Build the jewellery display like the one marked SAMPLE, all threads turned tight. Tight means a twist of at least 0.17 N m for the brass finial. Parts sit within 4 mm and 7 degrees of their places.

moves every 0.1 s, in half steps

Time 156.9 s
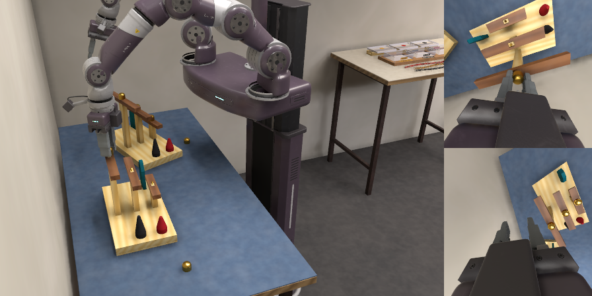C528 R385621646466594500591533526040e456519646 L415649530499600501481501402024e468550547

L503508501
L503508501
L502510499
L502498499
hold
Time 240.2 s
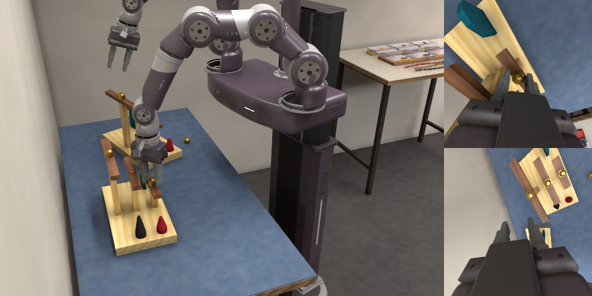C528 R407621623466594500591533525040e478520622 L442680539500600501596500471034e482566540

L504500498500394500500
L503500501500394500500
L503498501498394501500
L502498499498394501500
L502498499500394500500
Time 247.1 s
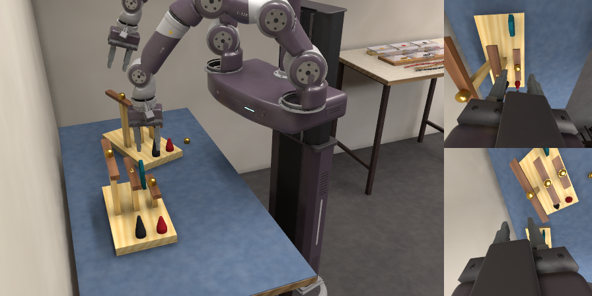C528 R407621623466594500591533525040e478520622 L441655546500600500599500514045e490549545

L497520521500464500500
L500526520500470500500
L502526514500476500500
L502520510500482500500
L501512506500490500500
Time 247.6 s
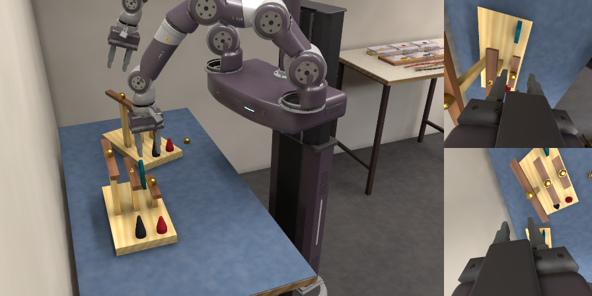C528 R407621623466594500591533525040e478520622 L440661551501600500593500536045e487553548

hold
hold
hold
B499500497
B498498490
B495496479
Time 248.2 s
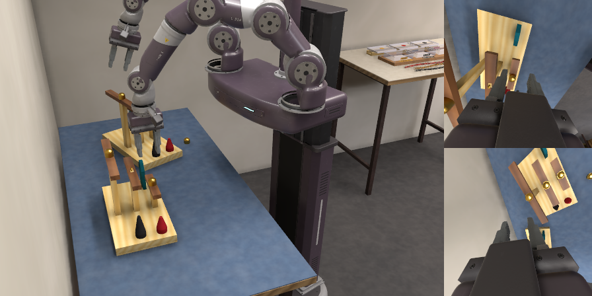C528 R408621626466594501592533523040e479520623 L439662553500600500594500535045e486554549

B492495466
B489493455
B487492446
B484490438
B483490430
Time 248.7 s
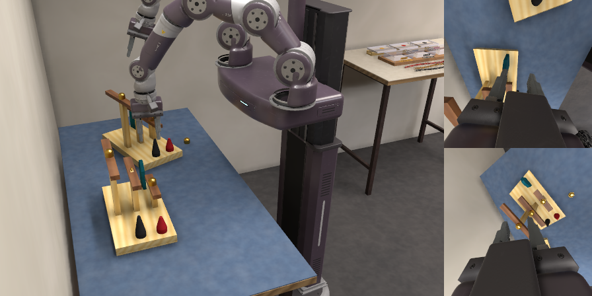C528 R420621657467594507594533506040e488519639 L437662580500600500599500517045e483554565

B482489425
B481489421
B480488420
B480488420
B481488422
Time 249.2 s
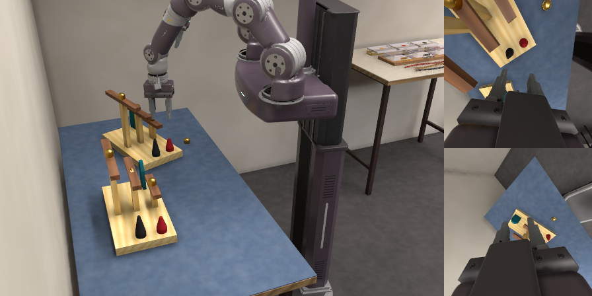C528 R453621702471594517591533476040e514519665 L445662623500600499599500485045e484554596

B481489425
B483490431
B485491438
B487492445
B489493455
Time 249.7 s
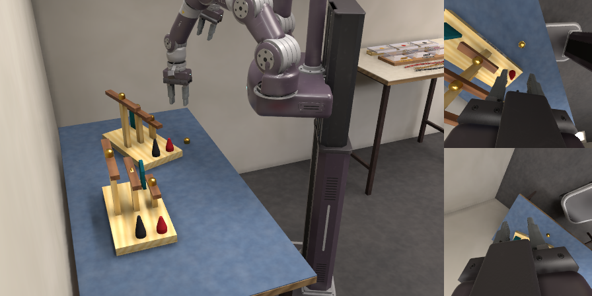C528 R481621724475594523584533458040e532520674 L457662648500600499594500465045e489554613

B492495466
B495496478
B497498490
hold
hold
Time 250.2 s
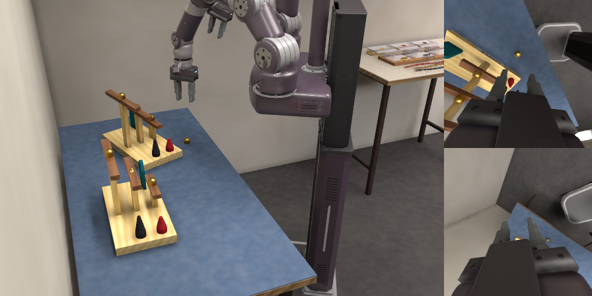C528 R489621729476594524582533453040e539520677 L461662655500600499592500460045e492554619

hold
hold
hold
L501510497
L500524496
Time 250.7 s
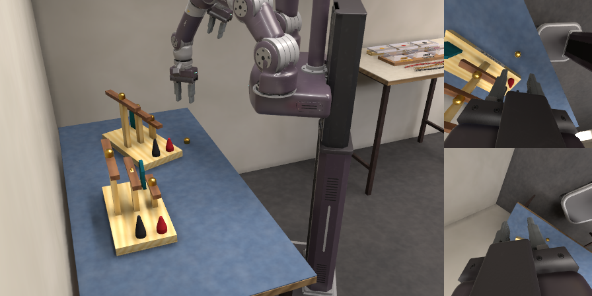C528 R489621729476594524582533453040e539520677 L461663654500600499592500460045e492555619

L499544494
L499562494500498500500
L499580494
L499586494503498501500
L498582492503498501500
